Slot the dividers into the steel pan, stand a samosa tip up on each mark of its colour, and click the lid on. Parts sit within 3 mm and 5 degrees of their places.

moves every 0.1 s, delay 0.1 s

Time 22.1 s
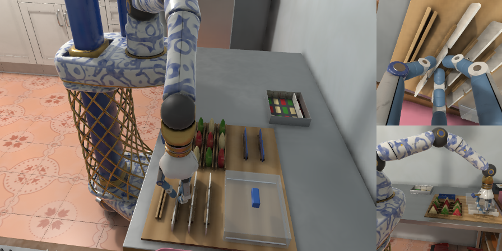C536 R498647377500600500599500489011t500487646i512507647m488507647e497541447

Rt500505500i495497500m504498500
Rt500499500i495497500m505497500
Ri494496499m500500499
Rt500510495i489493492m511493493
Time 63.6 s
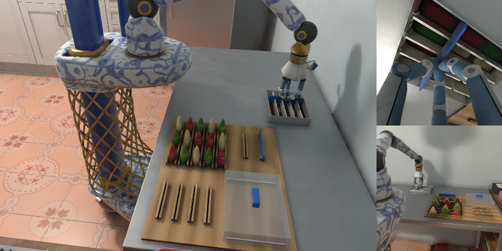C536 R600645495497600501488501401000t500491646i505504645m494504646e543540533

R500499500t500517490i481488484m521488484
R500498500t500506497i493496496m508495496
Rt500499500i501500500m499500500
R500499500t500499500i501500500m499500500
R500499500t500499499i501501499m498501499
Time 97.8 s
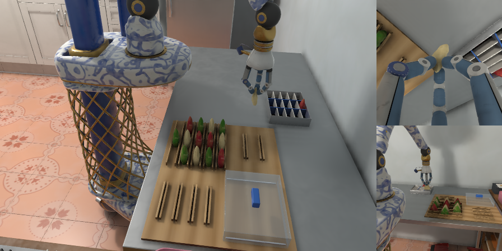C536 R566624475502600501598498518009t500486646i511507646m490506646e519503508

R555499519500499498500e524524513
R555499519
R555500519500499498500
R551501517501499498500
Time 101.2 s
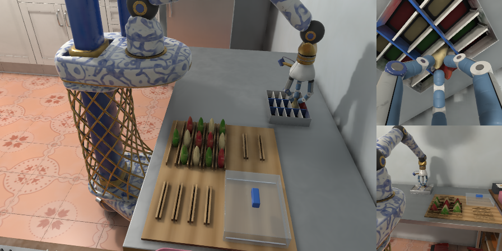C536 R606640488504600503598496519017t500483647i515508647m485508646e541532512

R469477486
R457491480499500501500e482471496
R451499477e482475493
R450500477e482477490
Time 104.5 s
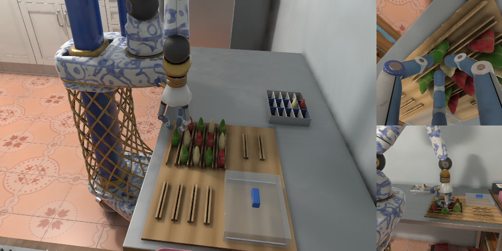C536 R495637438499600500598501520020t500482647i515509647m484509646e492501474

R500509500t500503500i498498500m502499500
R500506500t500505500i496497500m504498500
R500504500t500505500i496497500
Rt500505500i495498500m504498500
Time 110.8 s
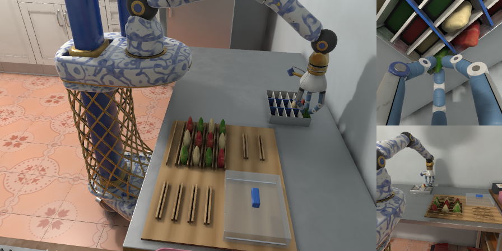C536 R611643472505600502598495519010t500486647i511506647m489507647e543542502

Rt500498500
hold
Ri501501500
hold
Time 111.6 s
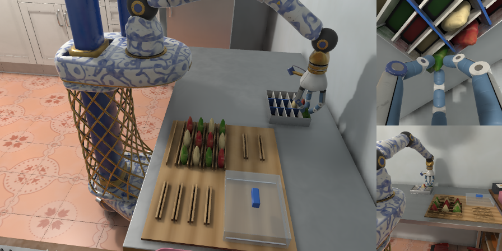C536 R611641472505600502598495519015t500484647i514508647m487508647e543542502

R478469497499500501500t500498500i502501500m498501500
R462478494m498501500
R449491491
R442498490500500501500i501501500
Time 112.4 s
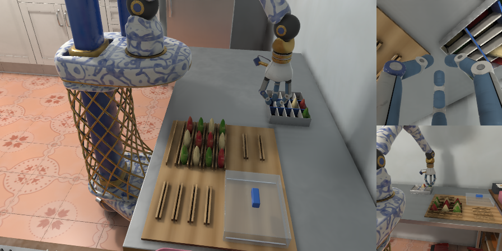C536 R575631467504600501598496519020t500482647i516509647m484509647e527513502

R442500490499499502500
R442500491
R442500491500500502500
R442500491500500502500
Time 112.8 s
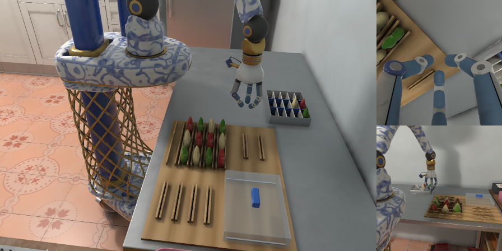C536 R551631463503600500598497520020t500482647i516509647m484509647e516504498

R442501490
R442501490500499502500
R442500491
R444500491499500502500
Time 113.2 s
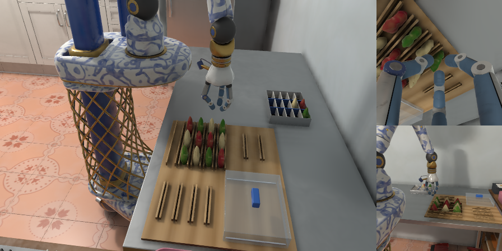C536 R526631459501600500598499521020t500482647i516509647m484509647e505498493

R448501491499500502500
R463506494
R480510497
R492508499
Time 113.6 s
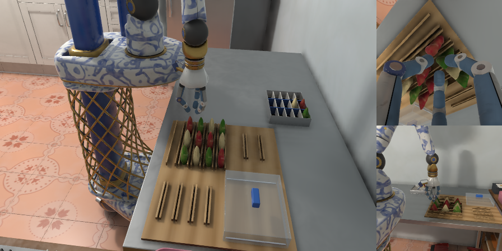C536 R508633456500600500598500521020t500482647i516509647m484509647e495495487

hold
hold
hold
R500505499
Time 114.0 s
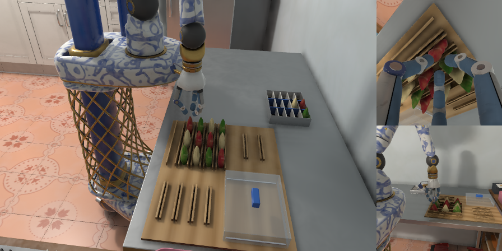C536 R506634456500600500598500521020t500482647i516509647m484509647e495496485

R500510498500501500500
R500513498
R500512499
R500510500
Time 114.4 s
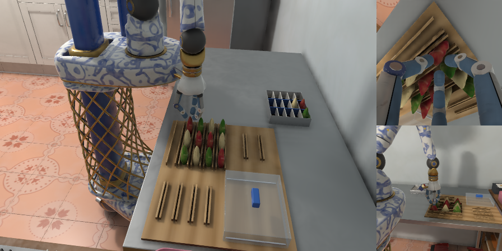C536 R506638456500600500598500520020t500482647i516509647m484509647e497498482

R500508499t500504500i497498500m502499500
R500507499t500506500i495497500m504498500
R500505500
Rt500506500i495497500m504497500
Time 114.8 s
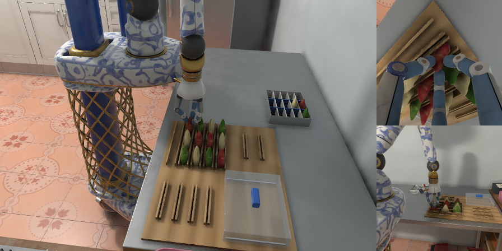C536 R506642456500600500598500520014t500486647i513508647m486508647e498501479

Rt500501500i499500500m504497500
Rt500503498i497498498m503498498
Rt500505497i494496497m505497497
R500501500i494496497
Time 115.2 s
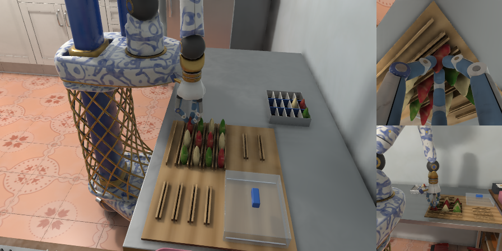C536 R506642456500600500598500520011t500487647i512507647m488507647e498501478

Ri495497498m503498498
Rt500504498i496497498
hold
R500499500
R500492500
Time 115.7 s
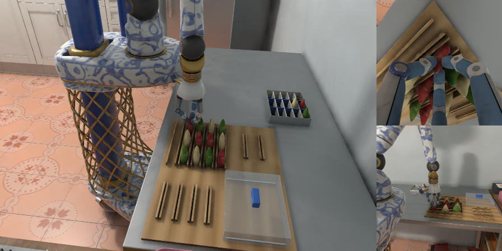C536 R506642456500600500598500520010t500487647i511507647m488507646e498501478

R501483500e498489517
R502469501e494481530
R505460503e490477537
R519465509t500504498m504498498e495483535
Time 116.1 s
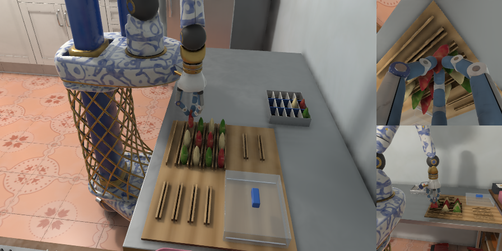C536 R507633456500600499598500520010t500487647i511507647m488507646e496497485

R536477516501500500500t500505498i495496497e505492528
R547489520e514500521
R550497522501500499500e519504516
R551500523
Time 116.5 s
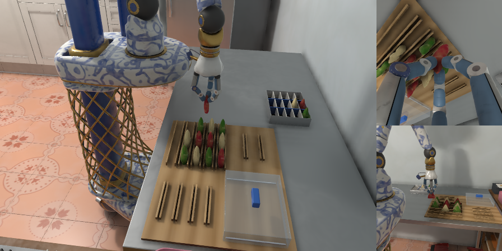C536 R522624462500600500598500520010t500488647i511506647m489507646e497492497

R552500523
R551500523501500499500
R551500523501500498500
R551499523
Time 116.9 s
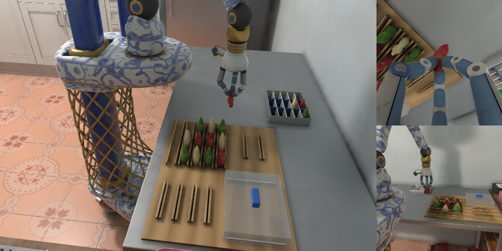C536 R544624472500600501598499520010t500488647i511506647m489507646e507495504

R551499523
R551500523501500498500
R550500522
R550500522
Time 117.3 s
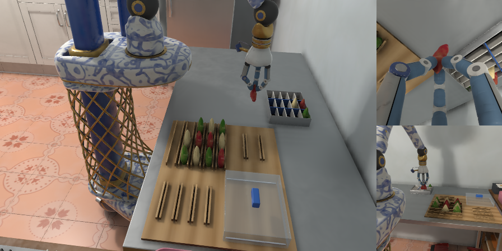C536 R565624481502600501598498520010t500488647i511506647m489507646e516501509

R551499523t500504498m503496498
R551499523500499498500
R551500522e522523513
R550500522501500498500e523526512
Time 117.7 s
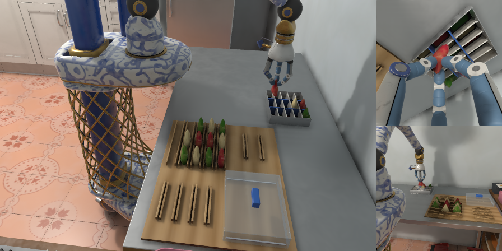C536 R587624491503600501598497520010t500487647i511506647m488506646e526509514

R550500523
R549500522501500498500
R545501520
R532505514
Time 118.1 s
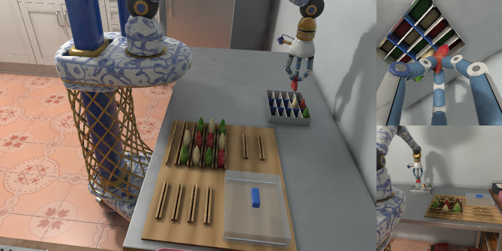C536 R608624500504600503598496520010t500487647i511506647m488506646e536521518

R518509507
R507506502
R502502500
hold
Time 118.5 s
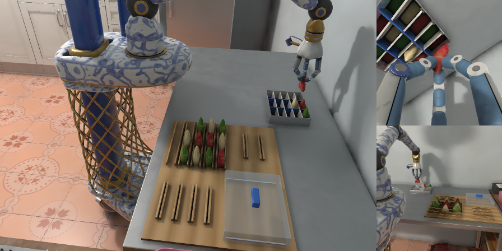C536 R615627503504600503598495520010t500487647i511506647m488506646e540530519

R499500499500500499500m504498498
hold
hold
R500507500
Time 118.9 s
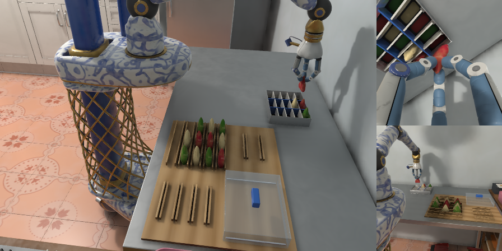C536 R615627503505600503598494520010t500487647i511506647m488507646e540529519

R500516500499500500500
R500526500
R500531501
R500528500
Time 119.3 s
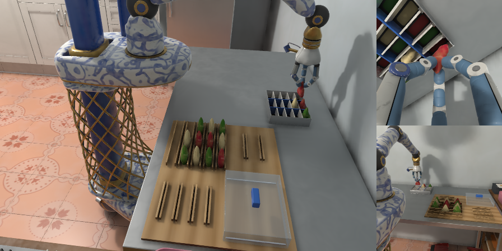C536 R615635503505600502598495520010t500487647i511506647m488507646e542532519

R500521500
R500512500
R500507500t500503499i497497498m502498499
Rt500501500i499499500m501499500
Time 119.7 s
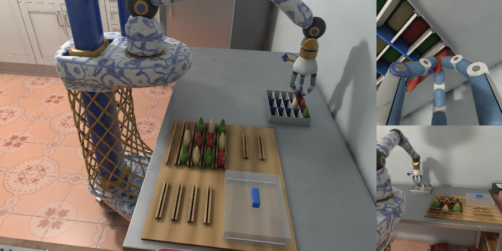C536 R615643503505600502598495520010t500487647i511506647m488507646e544538519

Rt500499500i501500500m499500500
Rt500499500i501501500m499501500
R500500500500500501500t500498500i502501500m498501500
hold
Rt500498500
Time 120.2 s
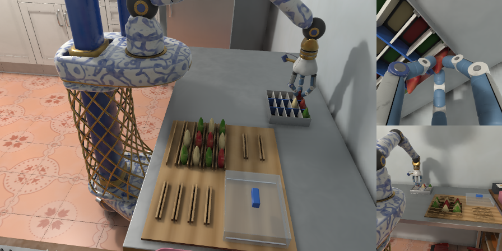C536 R615643503505600502598495520013t500486647i512507647m487508646e544539518

hold
hold
Ri501500500
hold
hold
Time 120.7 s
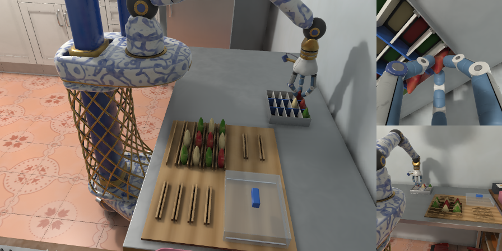C536 R615643503504600502598495520016t500484647i513508647m486508646e544539518

R500491500
R499482499
R492472494
R483468487t500498499i502501499m498501500
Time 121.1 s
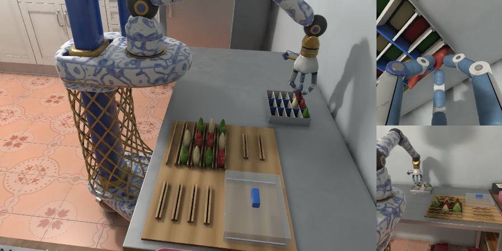C536 R615640503505600502598495520016t500484647i514508647m486508646e543536519

R470477477
R459492469t500498500i502501500
R454500465499500501500
R454500464e483477487
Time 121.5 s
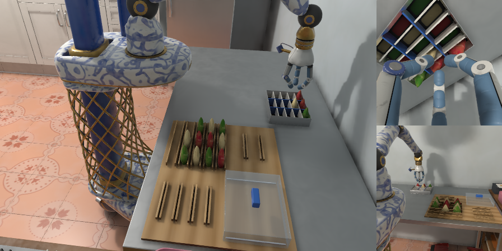C536 R603631494505600502598495520019t500482646i515509646m485509646e536523515

R454499465500500502500
R454500465500500502500
R454500464
R454500465
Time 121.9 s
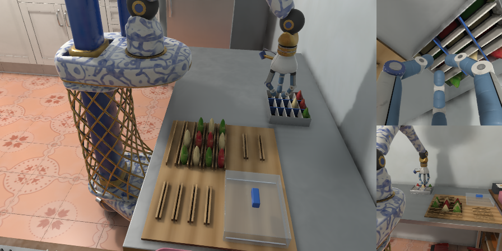C536 R584631480504600501598496520021t500482647i516509647m484509647e529513508

R454500465499500502500
R454500465
R454500465
R454500464
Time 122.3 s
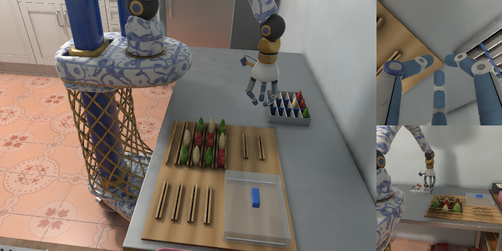C536 R564631465503600501598497520021t500482647i516509647m484509647e521507499

R454500464500500501500
R454499465
R454500466499500502500
R454500465
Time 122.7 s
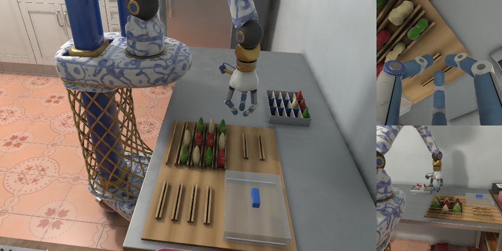C536 R545631450502600501598497521021t500482647i516509647m484509647e512504489

R454500465
R453499465
R453500465500499501500e483502480
R454500465e484503480
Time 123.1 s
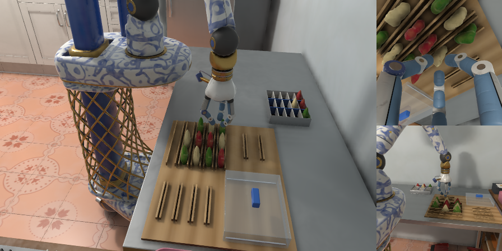C536 R525631436501600500598499521021t500482647i516509647m484509647e503503480

R456500466499500501500e482504480
R458501468
R470506478500500501500
R484510488
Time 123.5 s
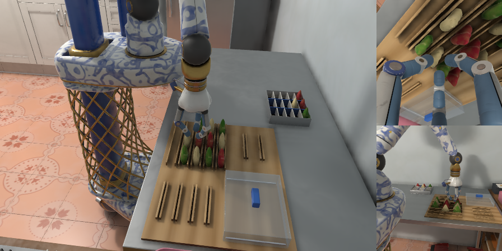C536 R506631422501600500598499521021t500482647i516509647m484509647e495505471

R495508495499500501500
hold
hold
hold
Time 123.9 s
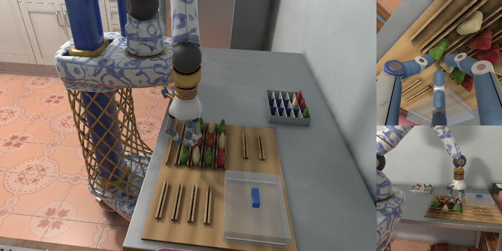C536 R502634418500600500598500521021t500482647i516509647m484509647e494507468

R500504500
R499509501
R499512501500501500500
R500512501
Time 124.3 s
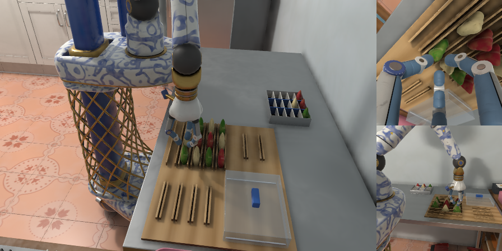C536 R502636418500600500598500521021t500482647i516509647m484509647e494508467

R500511500
R500509500t500503500i497499500m502499500
R500506500t500506500i495498500m504498500
R500504500
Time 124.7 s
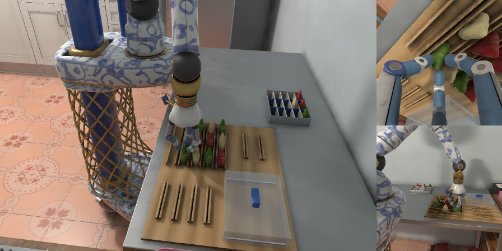C536 R502641419500600500598500520020t500482647i516509647m485509647e495511464

Rt500506500i495497500m504498500
R500501500i495497500m504497500
Rt500503499i497498499m503498499
Rt500504497i495497496m505497497
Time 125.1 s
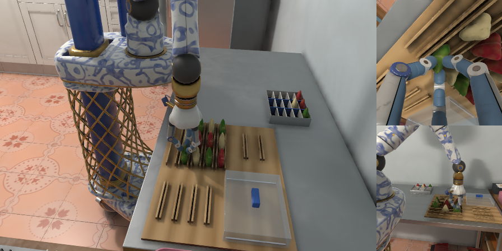C536 R502642419500600500598500520011t500487648i512507648m488507647e495511464

hold
hold
Ri496498498
hold
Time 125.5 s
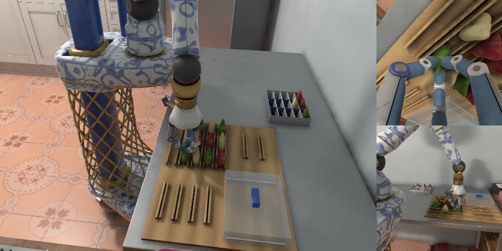C536 R502642419500600500598500520010t500487647i511506646m489507646e495512464

R500498500
R500491500
R500482500
R502468502
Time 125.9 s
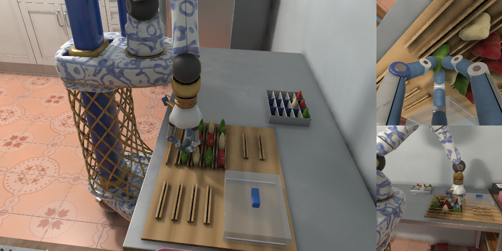C536 R502641419500600500598500520009t500488646i511507646m489507646e495511465

R506459505
R519465516
R533479527501500499500
R542492534
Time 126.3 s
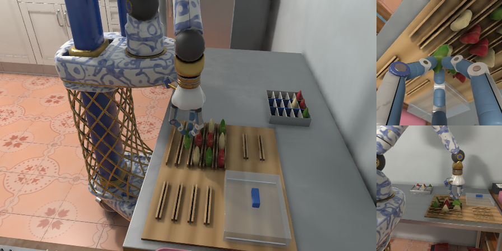C536 R505626421500600499598500520009t500488646i511507646m489507646e494502474

R545498536
R545500536i497497499m503497498
R545500537501500499500
R545500537
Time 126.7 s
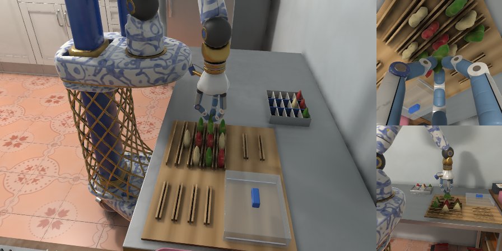C536 R524624436500600500598500520009t500488646i511507646m489507646e500499484

R545500536
R545500536501500499500
R545500537
R545499536e519505522
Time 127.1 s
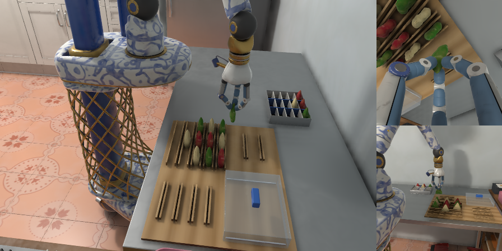C536 R542624451501600500598499520009t500488646i511506647m489507646e508500492

R545500536501500498500e519506522
R544500536e518508520
R544499536
R545500537
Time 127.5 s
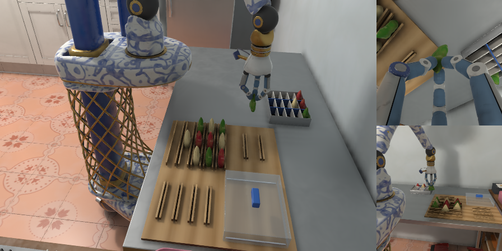C536 R561624466502600501598497520009t500488646i511506647m489507646e516503501

R545500537
R544500536501500498500
R544499536
R545499536
